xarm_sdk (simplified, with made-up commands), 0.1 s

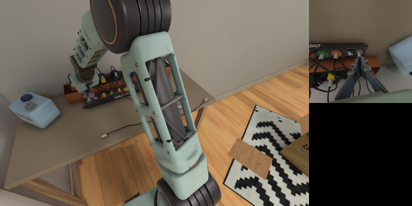R 633 186 865, 49 20 -85, -35 94 2, 5. Base. Camera -8 100 1348, 63 -30 -71, -43 -90 0
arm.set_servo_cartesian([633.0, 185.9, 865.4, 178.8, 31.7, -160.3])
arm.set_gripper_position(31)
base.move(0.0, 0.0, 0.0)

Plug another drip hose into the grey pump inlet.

arm.set_servo_cartesian([632.1, 186.4, 855.9, 178.8, 31.1, -162.3])
arm.set_gripper_position(0)
base.move(0.1, 0.0, 0.0)
